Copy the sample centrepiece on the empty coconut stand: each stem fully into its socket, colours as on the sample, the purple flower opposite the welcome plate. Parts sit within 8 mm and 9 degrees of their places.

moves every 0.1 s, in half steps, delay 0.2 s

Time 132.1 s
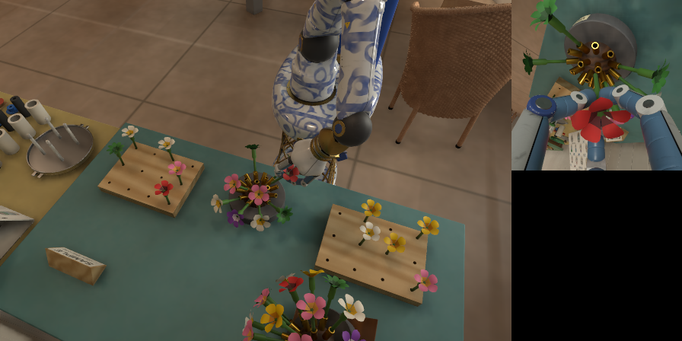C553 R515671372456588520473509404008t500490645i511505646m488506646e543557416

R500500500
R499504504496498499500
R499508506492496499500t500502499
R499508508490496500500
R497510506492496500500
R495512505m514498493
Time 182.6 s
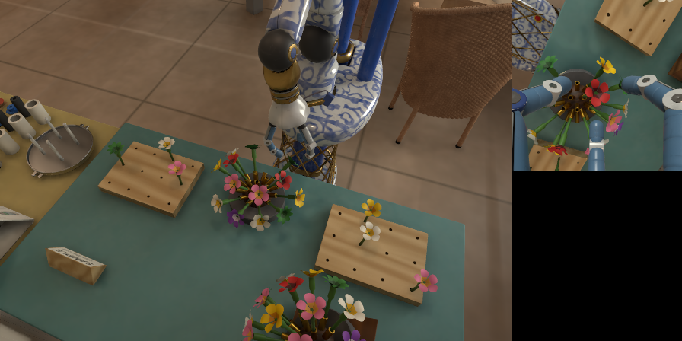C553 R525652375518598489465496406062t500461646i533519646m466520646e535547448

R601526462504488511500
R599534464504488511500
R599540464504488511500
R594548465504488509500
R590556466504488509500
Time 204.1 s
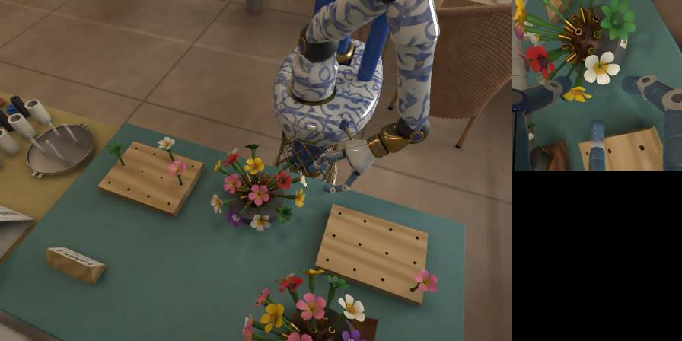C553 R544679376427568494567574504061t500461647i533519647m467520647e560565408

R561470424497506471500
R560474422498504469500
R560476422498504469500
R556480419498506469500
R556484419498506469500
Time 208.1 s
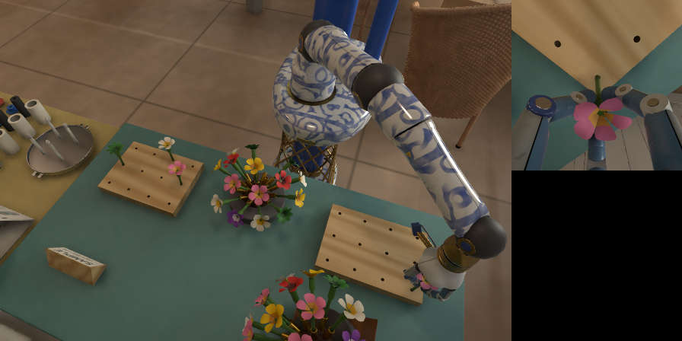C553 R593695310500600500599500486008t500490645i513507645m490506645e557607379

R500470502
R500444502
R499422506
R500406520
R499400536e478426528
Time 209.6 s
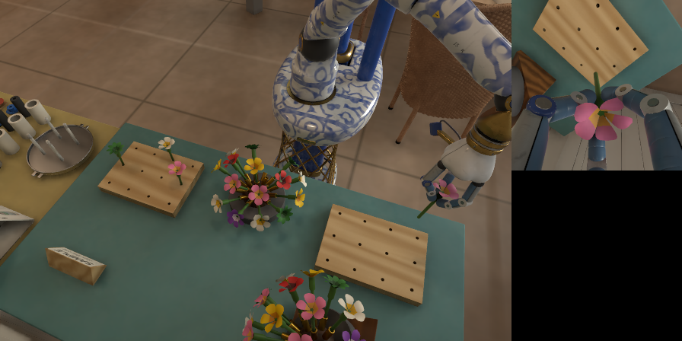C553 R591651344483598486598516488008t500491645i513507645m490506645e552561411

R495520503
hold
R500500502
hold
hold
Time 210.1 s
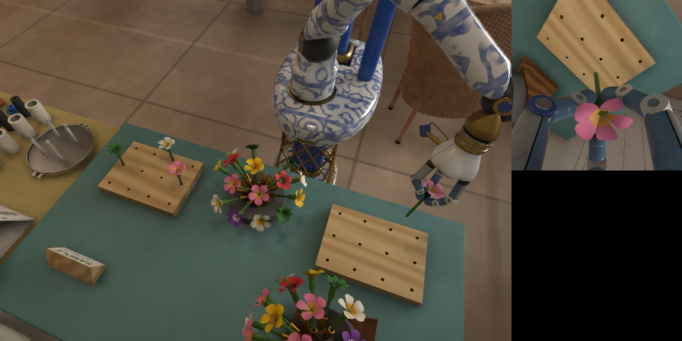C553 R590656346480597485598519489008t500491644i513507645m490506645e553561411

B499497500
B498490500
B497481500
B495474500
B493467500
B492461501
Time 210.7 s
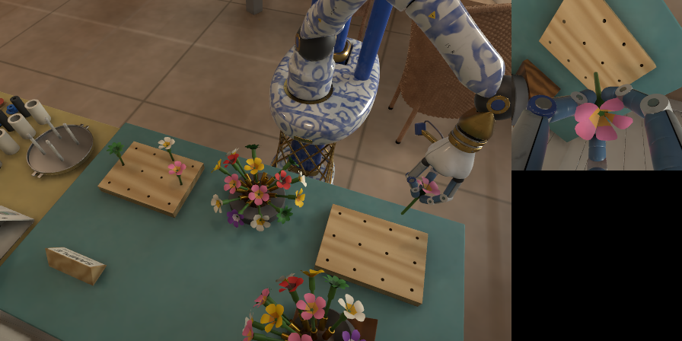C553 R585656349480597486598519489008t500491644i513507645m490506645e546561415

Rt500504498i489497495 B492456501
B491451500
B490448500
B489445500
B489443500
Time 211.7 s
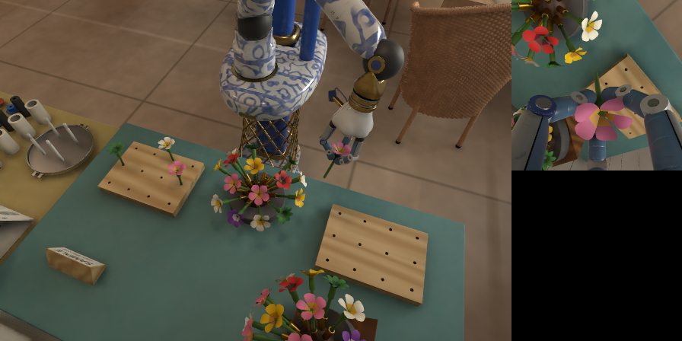C553 R539656377480597485598518489008t500491644i513507645m490506645e500561444

B492459501
B493465501
B494471500
B496478500
B498486500
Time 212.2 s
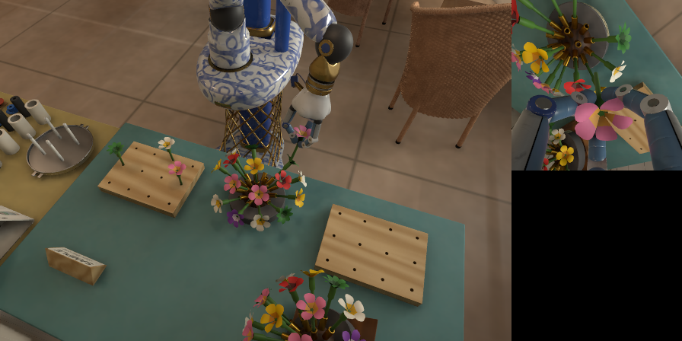C553 R520656390480597485598518489008t500491644i513507645m490506645e481561455

Ri488497495
hold
Ri488497494
hold
Rm511497495
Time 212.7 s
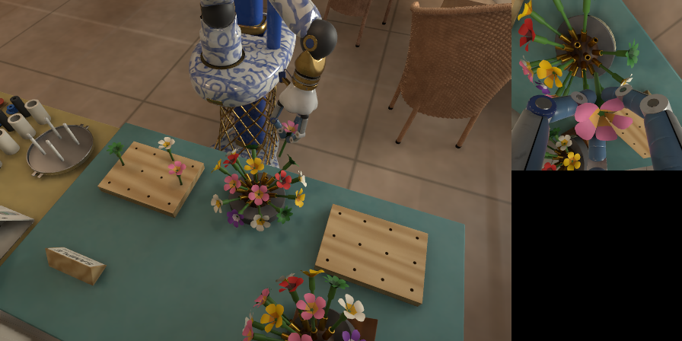C553 R516656392480597485598519489008t500491644i512507645m490506645e478561457

hold
hold
hold
R500504502497500504500
R499512504495498507500t500503498m511496494
R499524508491498513500
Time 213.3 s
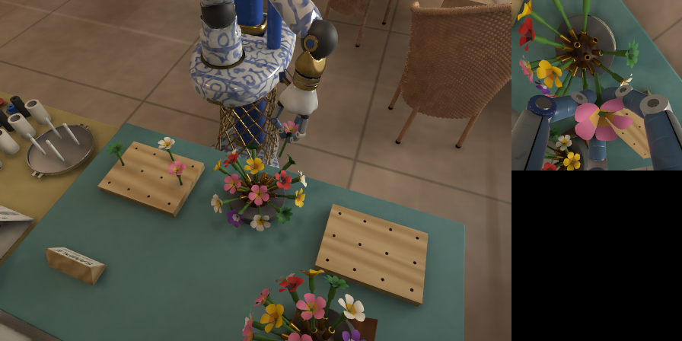C553 R516656392479597485597519489008t500491644i512507645m490507645e479561457

R496536509486498518500
R493548507483498523500t500503499
R489552504485496524500
R490544500491498517500
R490532498495500507500
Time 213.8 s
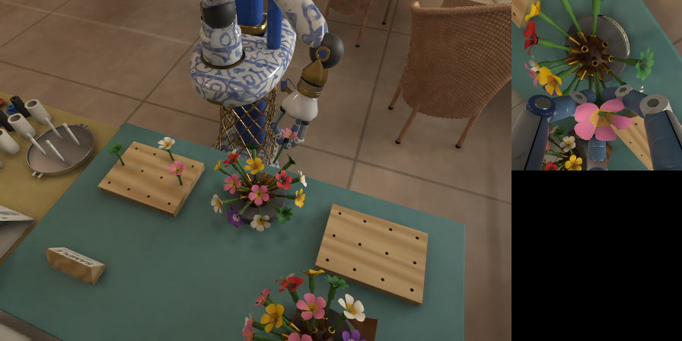C553 R513667393464589474593534488008t500490645i512507645m490506645e486564456

R494516499
hold
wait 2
R498500500
R496502497
R494506497501498496500
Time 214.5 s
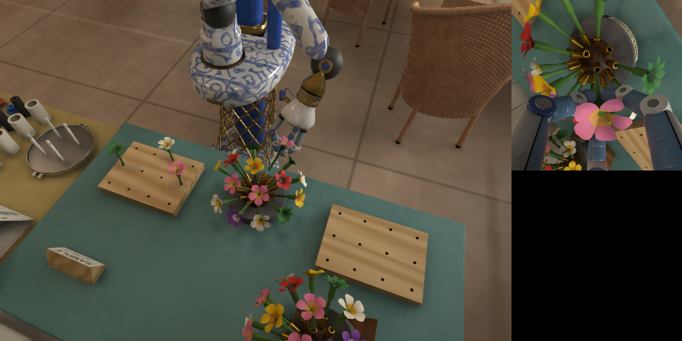C553 R512671393461588472592537488008t500490645i512507645m490506645e488566455

R493510495503498493500
R491510494503498493500
R493510495503500494500m511497494
R493512495501500496500
R493514493
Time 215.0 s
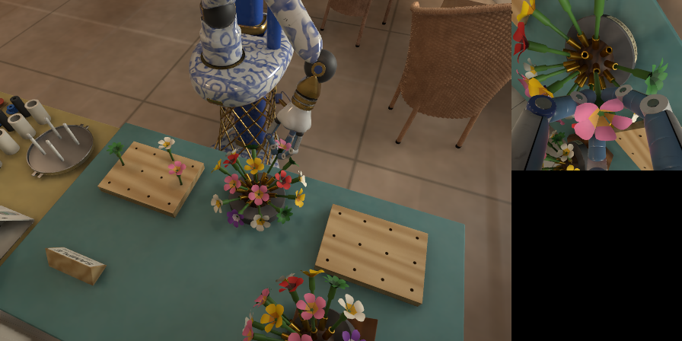C553 R510673392465590473594533489008t500490645i512507645m490506645e486566453

R496514491
R498512491
R496512491
R493516493
R489520494
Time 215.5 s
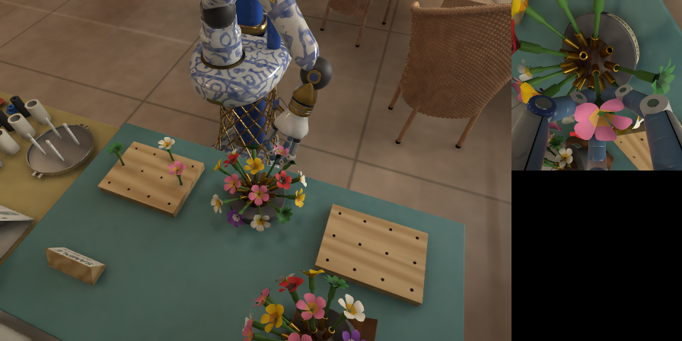C553 R509677390466590473594532489008t500490645i512507645m490506645e486568451

R489522496
R489520496
R493514495
hold
Ri489497495m511497495
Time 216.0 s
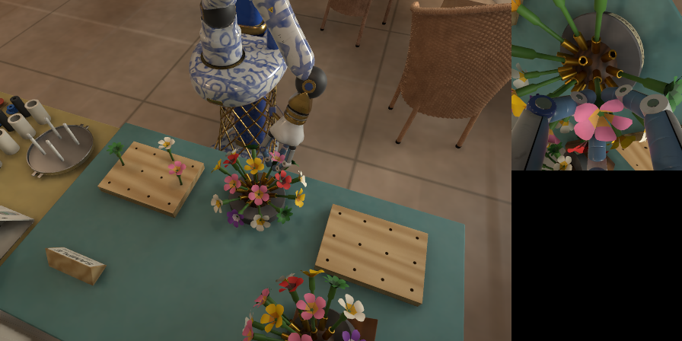C553 R507682388466590473594532489008t500490645i512507644m490506645e486570449

hold
hold
R503508505t500502500i495499498m506499498
R511510508t500501500i499500500m501500500
R509508508t500499500i501500500m499500500
Rt500498500i501501500m499501500
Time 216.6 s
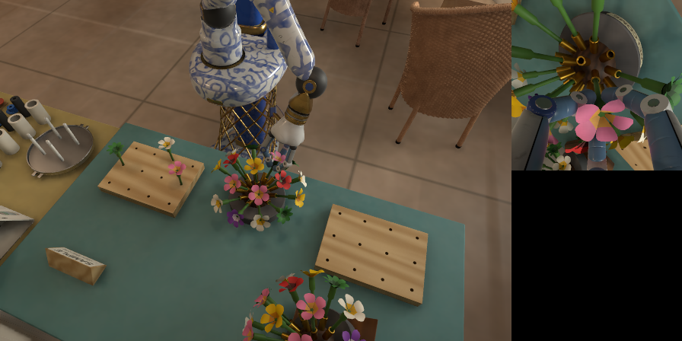C553 R508683389466590473594532489009t500490645i513508645m489506645e487570449

Rt500498499i502501499m499501499
Rt500498499i503502500m498502499
Rt500488500i509505501m491506500
Rt500480501i514508502m486508502
R500500500t500477501i517510502m483510502
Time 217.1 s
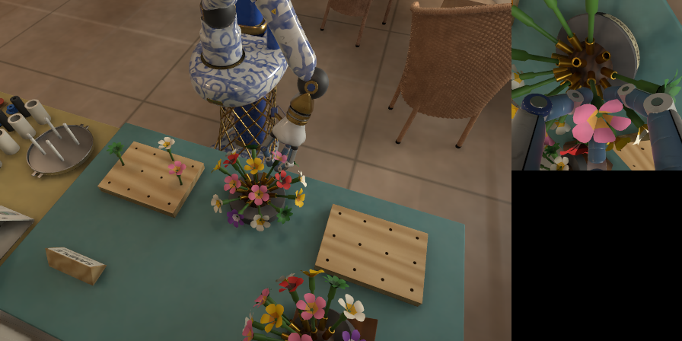C553 R508683390466590473594532489019t500484645i516510645m486509644e487570449

Rt500486501
Ri506503501
hold
hold
Rm499500500
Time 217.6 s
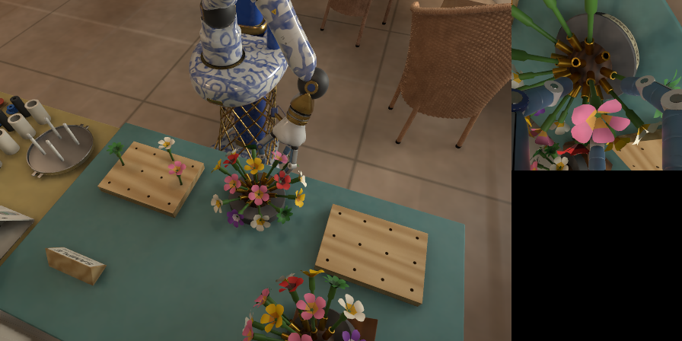C553 R508683390466590473594532489058t500463646i532518647m469518646e487570449

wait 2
R505484505t500499500i502501500m498501500
R512464510
R521438520
R522418525t500499500
R497410524503504494500
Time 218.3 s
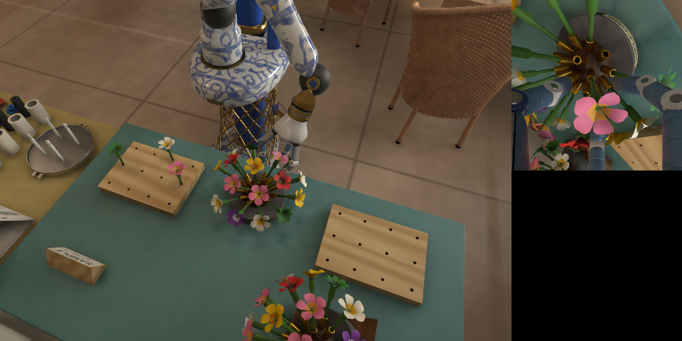C553 R510678391466590473594532489061t500462647i533519647m467519646e487567453

R463414522506506491500
R428434513509508487500
R407456505509510485500
R396478499511510484500
R391490496511510484500
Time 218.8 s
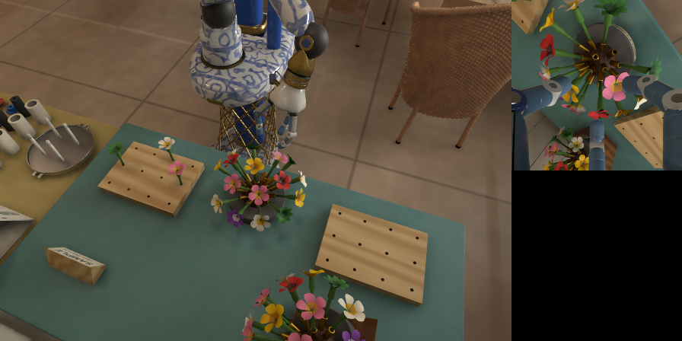C553 R502658396472593477596525486062t500461647i534519647m467519646e474555466

R389500493509510485500
R392508492509508487500
R392516492510508488500
R394522492511510486500
R396530490509510487500
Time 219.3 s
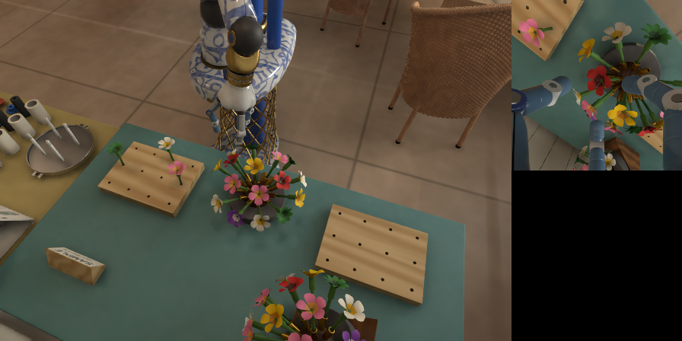C553 R474657395485598488597513480062t500461647i534519647m467519646e462553470

R398538491508508489500
R404546490508508489500
R410556491508508489500
R424566492506506491500
R442570493503504494500
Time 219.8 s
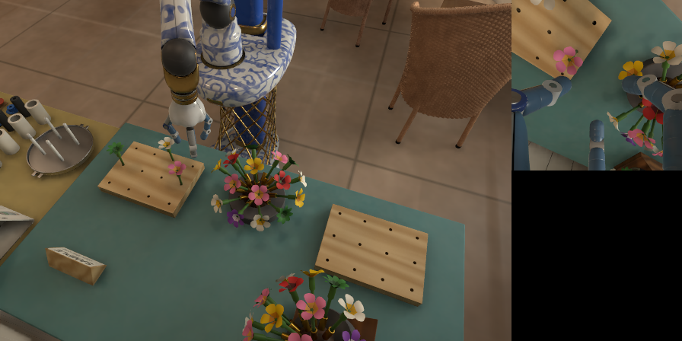C553 R448667393496600497596503472062t500461647i534519647m467519646e448559461

R468558496502504498500
R486538497500502500500
R496518499
hold
R502500500
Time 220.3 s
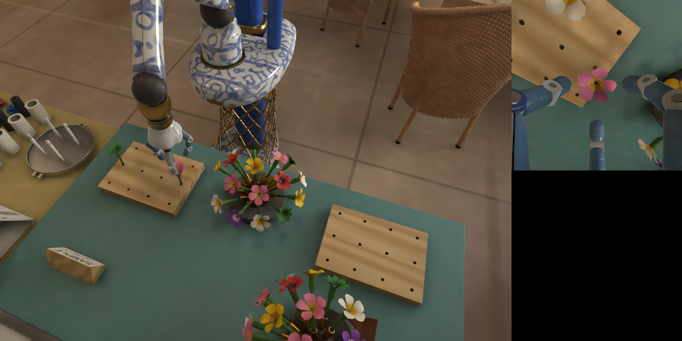C553 R437682392500600500595500469062t500461647i534519647m467519646e441566454

hold
R500502500
R498512500
R498526500
R498536498
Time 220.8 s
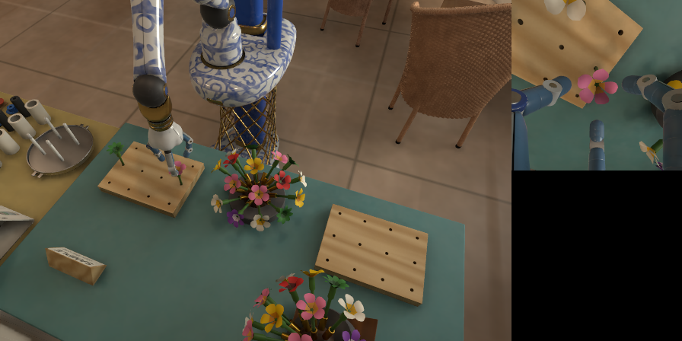C553 R437682392500600500595500469062t500461647i534519647m467519646e441566454

R500540498t500503500i497498500m502499500
R500538500t500508500i492496500m507496500
R500532500t500512500i489494500m510494500
R500524502t500512500i489494500m510494500
R500516500t500512500i489493500m510494500
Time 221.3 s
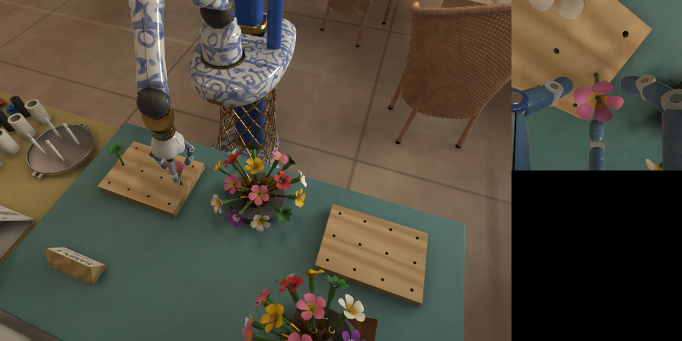C553 R437692392500600500595500469052t500466647i529517647m470517646e440571449

R500510500t500512500i489493499m510494500
R500506500t500512500i489494499m510494500
Rt500505500i495497500m509495500
Rt500505500i495498500m505497500
Rt500505500i499500500m500500499
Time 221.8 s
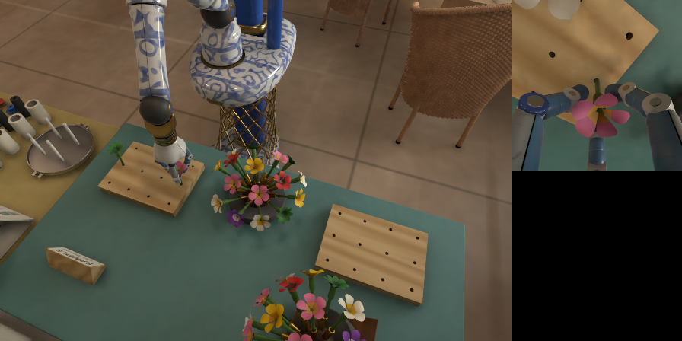C553 R437696392500600500595500469016t500485647i514508647m485509647e439573448

Rt500504498i495497497m505498497
Rt500505497i491495495m510495495
Rt500507495i487492492m514492492
Ri488494493m513493493
Rm512495494
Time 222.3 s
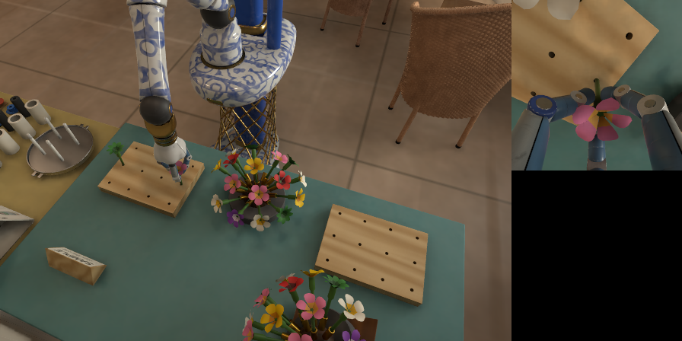C553 R437696392500600500595500469009t500490645i512506646m488507646e439573448

Rt500505498i488495494
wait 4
R498500502
hold
hold
Ri487496494m513496494
hold
R500498500
R500488502
R500472502
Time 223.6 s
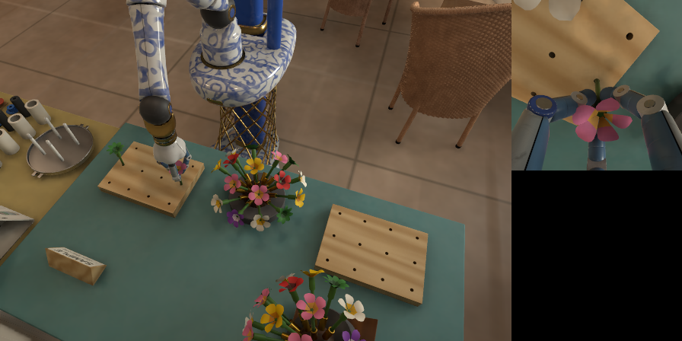C553 R437696392500600500595500469008t500491645i511506646m488507646e439573448

R500448502
R502426502
R511412506t500504498i487496493
R521406508m513496494
R534408513
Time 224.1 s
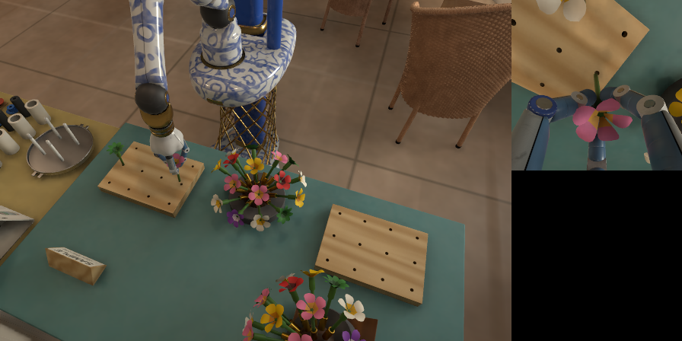C553 R437683392500600499595500469008t500491645i511506646m488507646e442565456

R547414519
R561424524498500498500t500503498
R570434526496502497500
R578446529490502498500
R586458531482504497500
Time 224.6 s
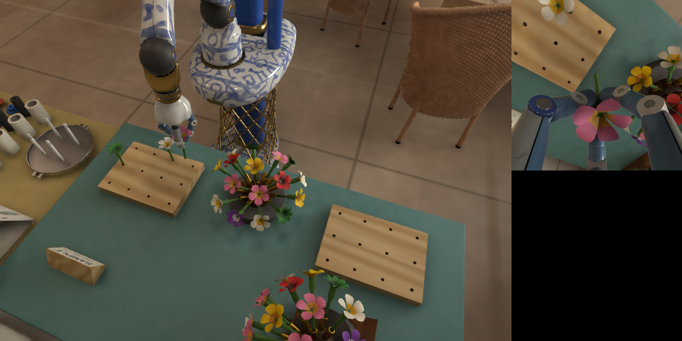C553 R449660397500600498595499469008t500490645i511506646m488507646e451554470

R588472529476504496500
R589488527474504495500
R587506525472506495500m513497494
R584520520471506494500
R577536513469506494500t500503499i486497493
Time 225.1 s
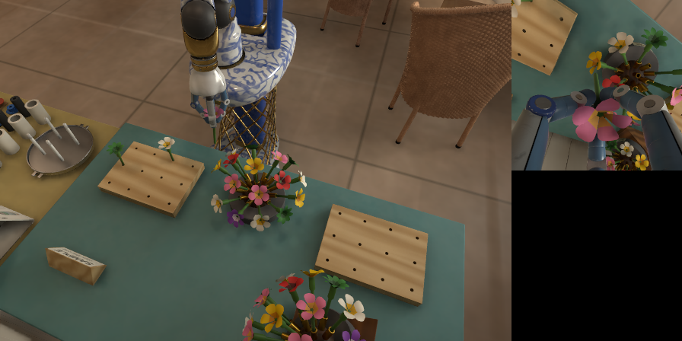C553 R472652404502598478594491466008t500490645i511506646m489507646e463547487

R569548503471506494500
R554554494479504494500
R541554487485502493500
R530550483489502496500
R519542485493500497500
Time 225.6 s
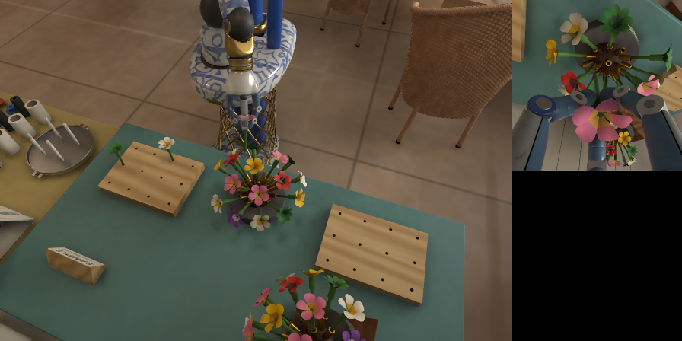C553 R489663404504590456591479465008t500490645i511506646m489507646e467548484

R509530487
R499514494
Rt500501500i488498494m511498495
Rt500499500i490498495m509499496
Rm510499496
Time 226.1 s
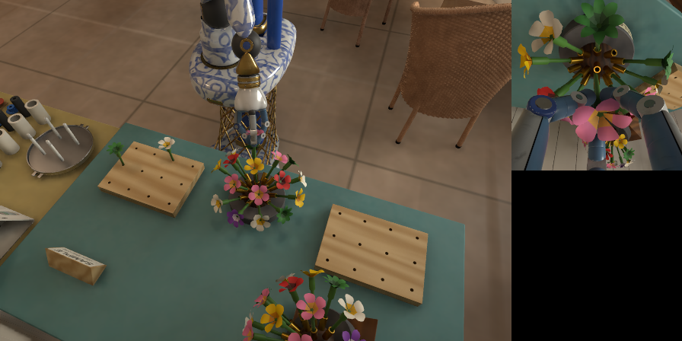C553 R493671402506588452591476466008t500490645i511506646m489507646e473550477

R500500498i489498495m511498495
Rt500501500
R498502498498500500500
R498506498498498498500e515502499
R498510500501498496500e507502493
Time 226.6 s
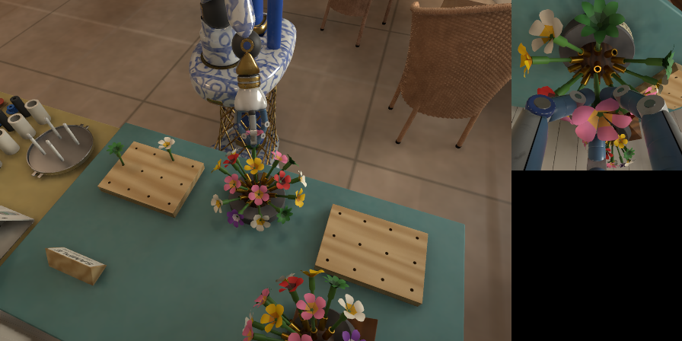C553 R493672401506587452591475466009t500489645i511506646m488507646e473551477

R500510502501498496500e488502488
R498510498499498496500e479504484
R499512494
R502512490
R502510488
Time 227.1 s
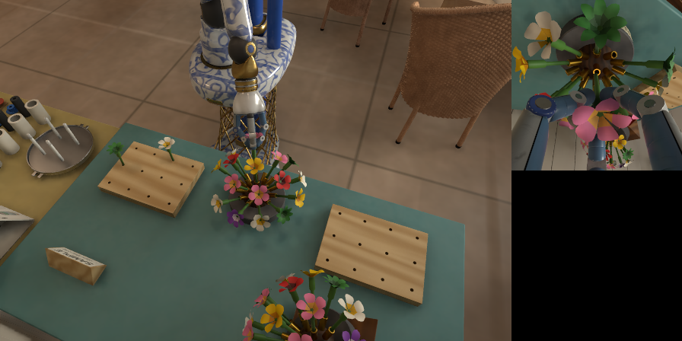C553 R493675401509587452591473468009t500489646i511506646m488507646e472552474

R503510486
R503510486
R500514488
R498520489
R500522490
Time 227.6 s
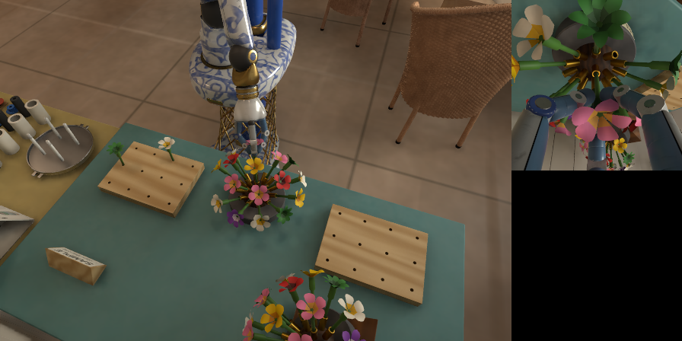C553 R493678398509587452591473467009t500489646i511506646m489507646e470554468

R502520490
R501512492
R501504496
hold
Rt500503499i487497494m512497495
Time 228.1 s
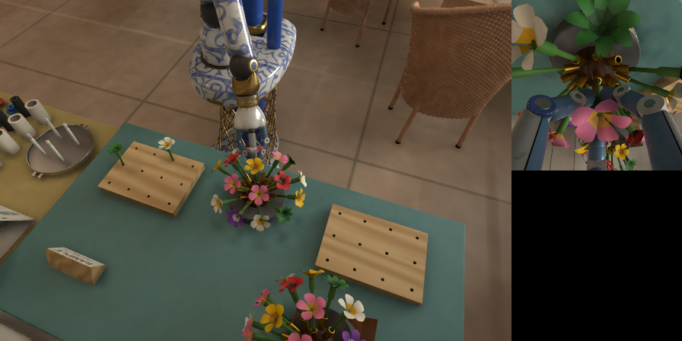C553 R493682396509587452590472468009t500489646i511506646m489507645e468557462

Rt500503498i487496493m512496494
R500504502t500501499i493499497m506499497
R500506508t500499500i500501500m500501500
R500504508t500499500i501501500m499501500
Rt500498500i501501500m499501500
Rt500497500i502501500m499501500
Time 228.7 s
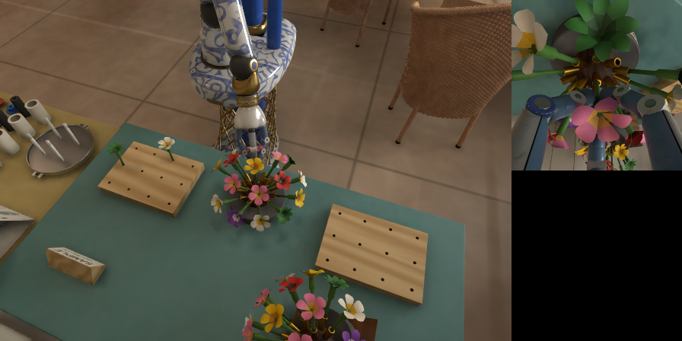C553 R494683397509587452590472468011t500489645i512506646m487507646e467557462

Rt500496500i503502500m498502500
Rt500490501i509505501m491505501
Rt500485501i512508501m487507501
Rt500481501i515510501m484509501
Rt500485500i512508500m488507500
